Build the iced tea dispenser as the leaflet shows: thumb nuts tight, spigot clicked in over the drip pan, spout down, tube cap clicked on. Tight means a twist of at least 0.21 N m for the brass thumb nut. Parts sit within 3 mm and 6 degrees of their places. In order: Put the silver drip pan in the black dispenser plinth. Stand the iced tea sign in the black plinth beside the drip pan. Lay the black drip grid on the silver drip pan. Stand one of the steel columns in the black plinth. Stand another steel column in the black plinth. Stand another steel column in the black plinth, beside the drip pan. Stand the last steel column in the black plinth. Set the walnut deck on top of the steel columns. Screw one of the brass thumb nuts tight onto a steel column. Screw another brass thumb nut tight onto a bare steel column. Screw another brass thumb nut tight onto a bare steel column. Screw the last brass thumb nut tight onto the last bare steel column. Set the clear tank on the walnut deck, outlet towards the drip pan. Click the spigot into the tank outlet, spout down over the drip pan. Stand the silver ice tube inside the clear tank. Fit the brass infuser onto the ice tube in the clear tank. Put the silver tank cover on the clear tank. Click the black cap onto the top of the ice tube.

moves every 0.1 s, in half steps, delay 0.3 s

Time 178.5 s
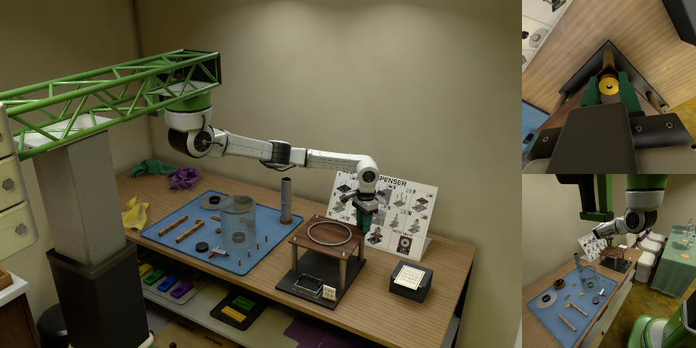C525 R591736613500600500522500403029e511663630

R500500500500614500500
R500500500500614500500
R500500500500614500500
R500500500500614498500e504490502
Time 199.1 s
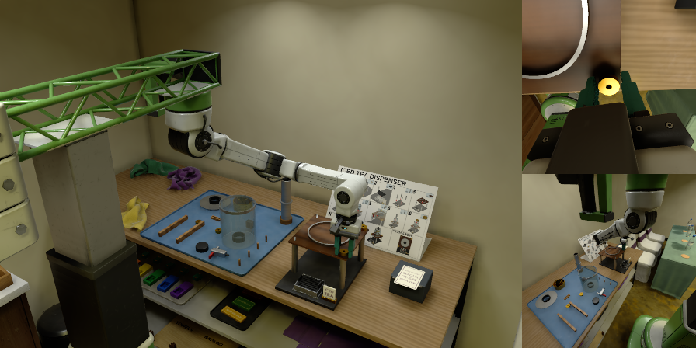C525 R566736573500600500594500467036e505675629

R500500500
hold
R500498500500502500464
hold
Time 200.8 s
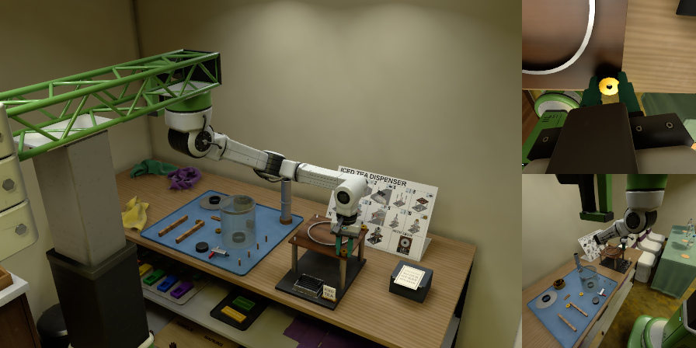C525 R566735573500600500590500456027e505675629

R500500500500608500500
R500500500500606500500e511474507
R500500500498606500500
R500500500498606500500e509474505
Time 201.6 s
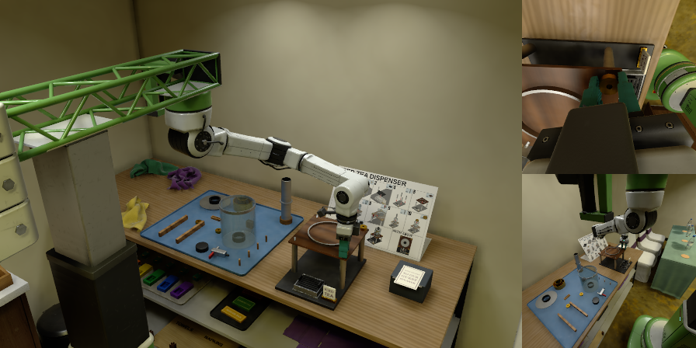C525 R566736573500600500459500409027e510663632

R500500500500608500500
R500500500500608500500e508480501
R500500498500606500500
R500500500500606500500
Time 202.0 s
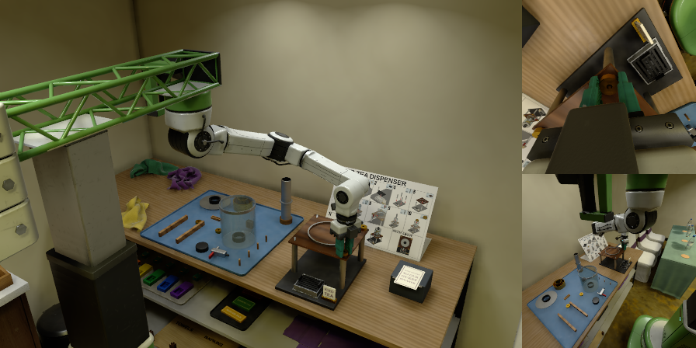C525 R566736573500600500407500463027e512659632

R500500500500608500500e506482501
R500500500500608500500
R500500498500606500500e506484499
R500500498500606500500
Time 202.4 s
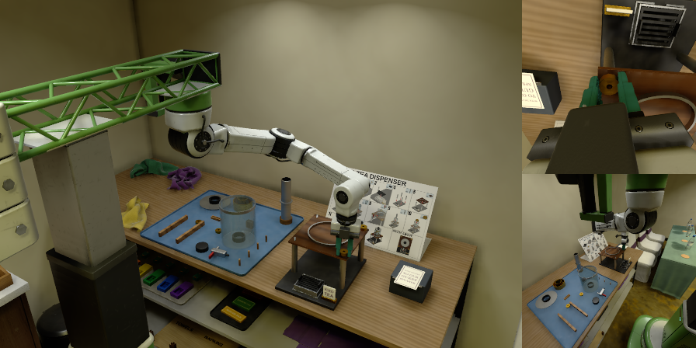C525 R566736573500600500407500538027e513655632

R500500500500608500500e506484499
R500500500500608500500
R500500500500604500500
R500500500500594500500e504488498
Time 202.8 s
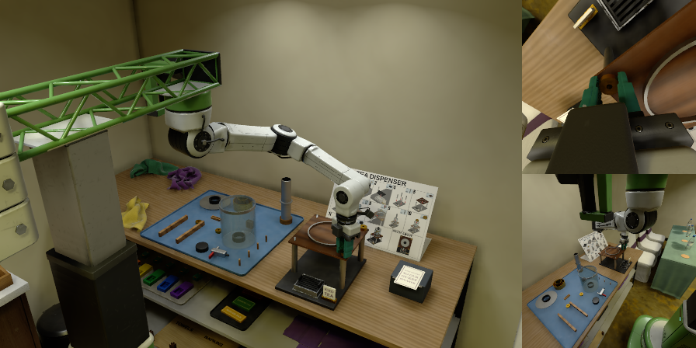C525 R566736573500600500460500592027e515652632

R500500500500578500500
R500500500500546500500
R500500500500518500500
hold
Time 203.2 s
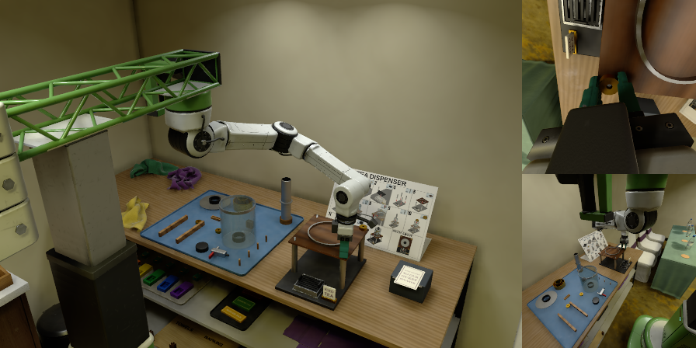C525 R566736573500600500529500596027e516649632

hold
hold
hold
hold
R502500500
hold
hold
R502500500500500500510
R502500500500500500509
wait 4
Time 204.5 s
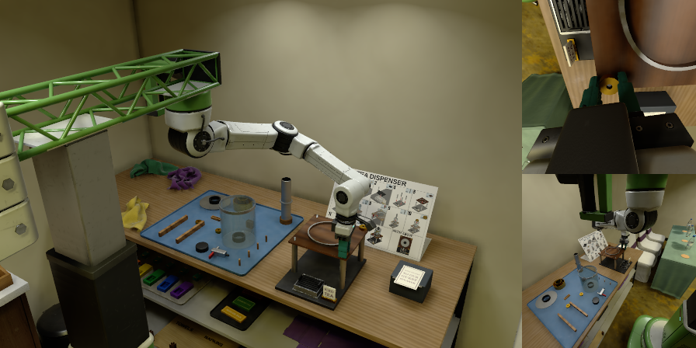C525 R566736573500600500542500591027e516649632

R498500498500476500500
R498500500500436500500e498504502
R500500500500406500500
R500498500500396500500e496510502
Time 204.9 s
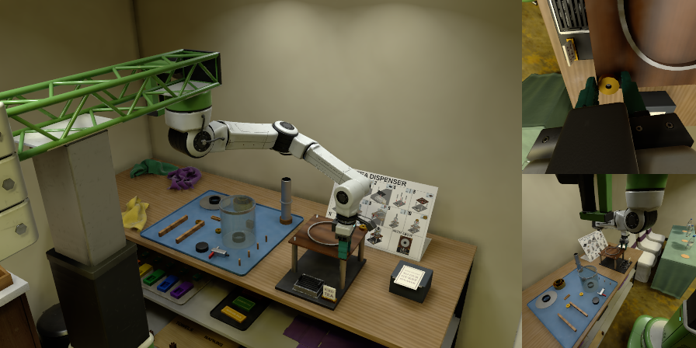C525 R567736573500600500542500591036e516649632

R500500500500394500500
R500500500500394500500e496512502
R500500500500394500500
R500498500500394500500e496510502
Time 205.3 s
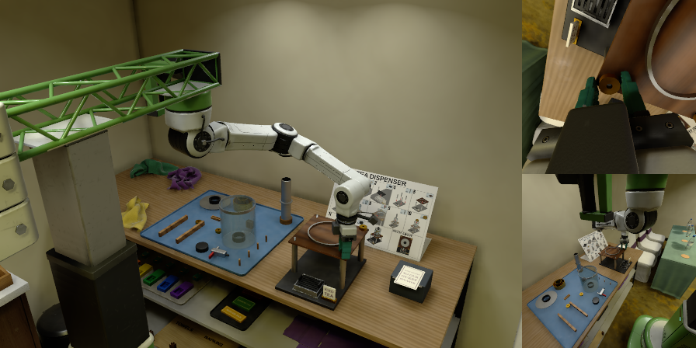C525 R567736573500600500486500599036e515651632

R498500500500394500500
R498500498500394500500
R500500498500394500500e494516499
R500498500500394500500
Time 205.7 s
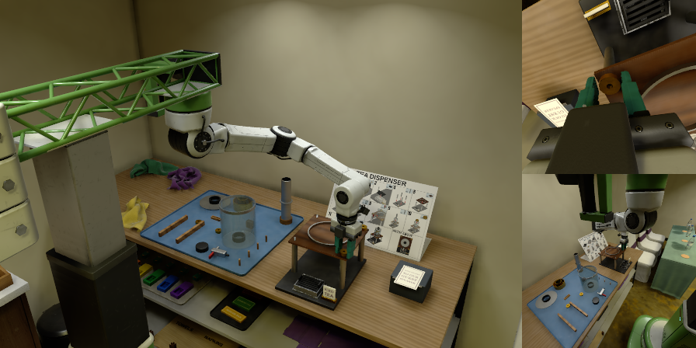C525 R567736573500600500421500562036e514653632

R500500502500394500500e494514499
R500500500500394500500
R500500500500394500500
R498500500500394502500e494520497
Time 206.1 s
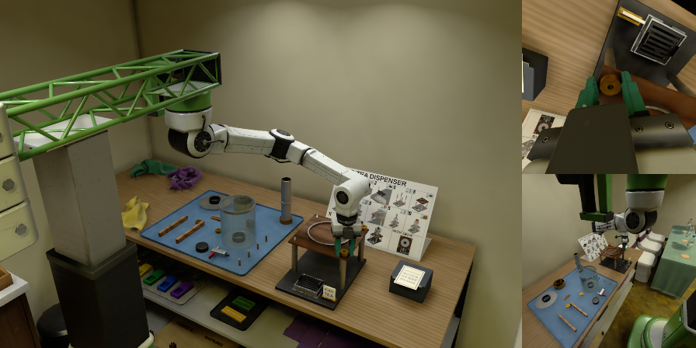C525 R567736573500600500400500490036e513657632

R500498500500394502500
R500500500500394500500
R500500500500394500500e490520497
R498500498500394500500
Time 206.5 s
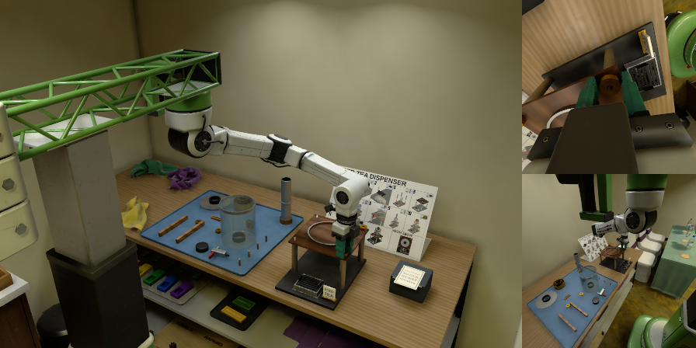C525 R566736573500600500442500418036e511662632

R500498498500394500500
R500500500500394500500e491526495
R500500502500392500500
R500500500500394500500e491524493
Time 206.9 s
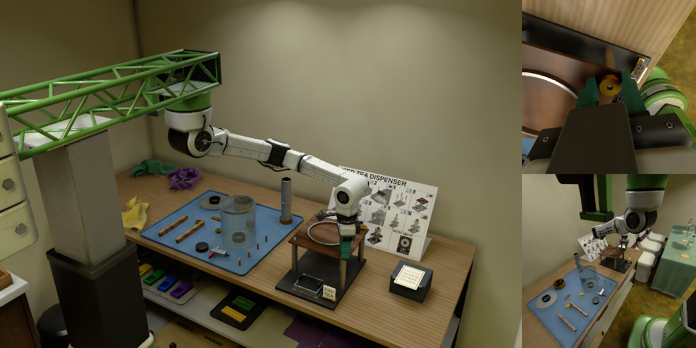C525 R567736573500600500505500400036e509665632

R500500500500394500500
R500500500500394500500e491524489
R498500500500400502500
R500498500500412500500
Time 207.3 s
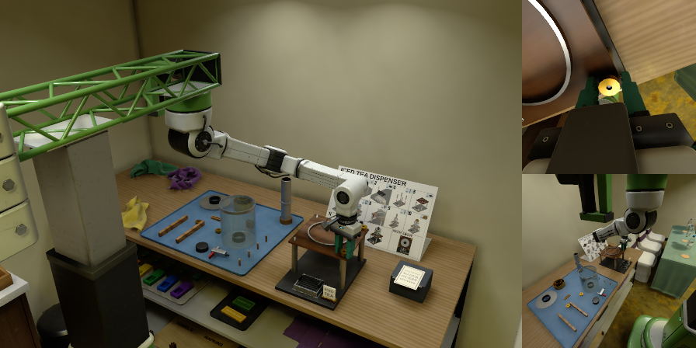C525 R566736573500600500573500432036e507671630

R500500498500438500500
R500500500500470500500
hold
hold
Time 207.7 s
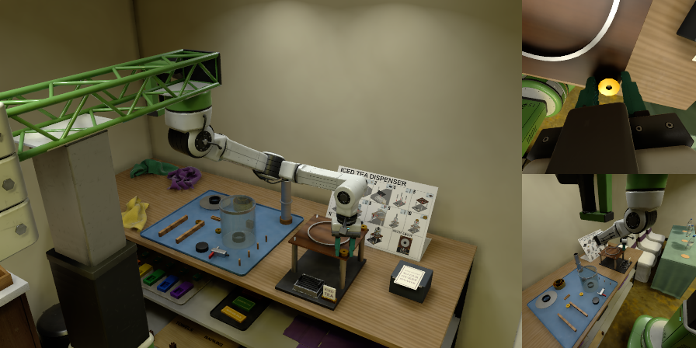C525 R566736573500600500600500496036e504676628

R500498498500502500464
hold
R500500500
hold
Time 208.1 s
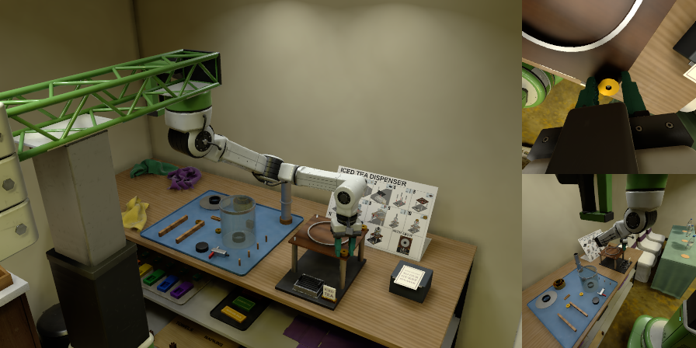C525 R567736573500600500600500509036e504678627

hold
hold
hold
hold
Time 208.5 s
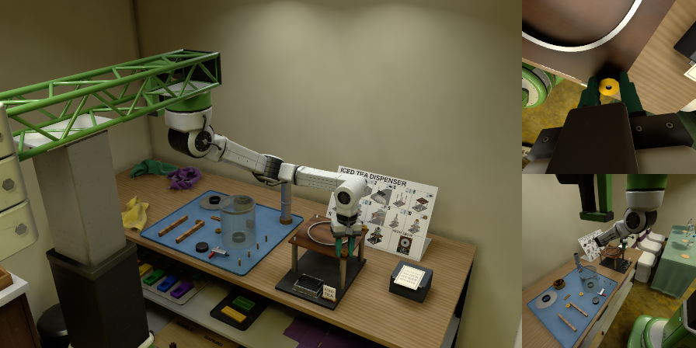C525 R566736573499600500600501509029e504678627

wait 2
R502498500500542498500e509482507
R502500500500584498500
R502500500500604498500
R502500500500608498500e515468512
R502500500500608498500
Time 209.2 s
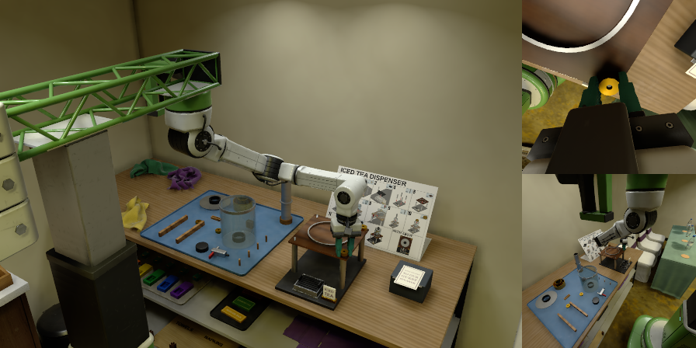C525 R566736573499600500600501499029e504677628

R502498500500608498500
R502498500500608498500e511472507
R502498500500608498500
R502498500500606500500e511472505
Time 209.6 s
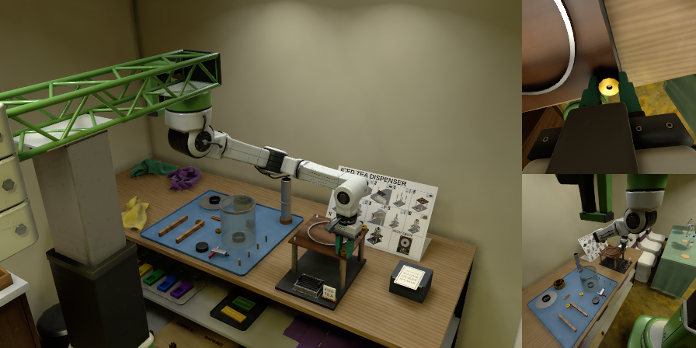C525 R566736573499600500572500431029e507671630

R502498500500606500500
R502498500500608500500e512474503
R502498500498608500500
R502498500498608500500e510474503
